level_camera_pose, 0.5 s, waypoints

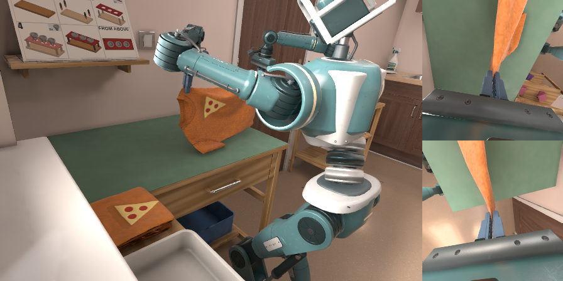R 247 245 1351, -10 99 12, -64 -16 75, 5. L -81 246 1070, -11 99 11, 63 15 -76, 4. Base. Camera 516, 3 39 92, 100 -7 0
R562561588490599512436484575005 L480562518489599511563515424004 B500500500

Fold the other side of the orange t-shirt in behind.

R560545591483596522439472574004 L477545522482596521560528425000
